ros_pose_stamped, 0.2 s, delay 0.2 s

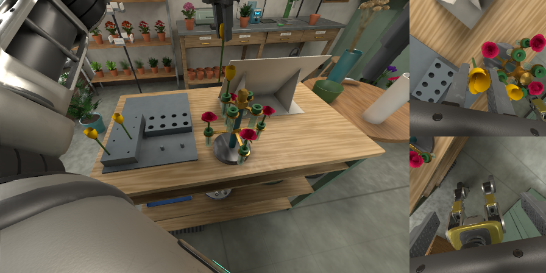R 327 -96 423, 0 0 -100, 0 -100 0, 110. L 546 231 375, 21 -10 -97, -44 -90 -1, 24. Base. Head 30 48. Camera 108 39 484, 58 33 -74, 50 -87 0
right_pose: {position: {x: 0.3275, y: -0.0962, z: 0.4226}, orientation: {x: -1.000, y: 0.000, z: 0.000, w: 0.000}}
right_gripper: {position: 0.1100}
left_pose: {position: {x: 0.5463, y: 0.2305, z: 0.3751}, orientation: {x: 0.967, y: -0.226, z: 0.114, w: 0.022}}
left_gripper: {position: 0.0238}
base: {forward: 0.0000, left: 0.0000, turn_left: 0.000}
head: {pan: 0.523, tilt: 0.838}

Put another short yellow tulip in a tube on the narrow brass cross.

right_pose: {position: {x: 0.3273, y: -0.0962, z: 0.4224}, orientation: {x: -1.000, y: 0.000, z: 0.000, w: 0.001}}
left_pose: {position: {x: 0.5315, y: 0.1409, z: 0.3967}, orientation: {x: 0.946, y: -0.302, z: 0.114, w: 0.032}}
left_gripper: {position: 0.0220}
base: {forward: -0.0001, left: 0.0000, turn_left: 0.000}
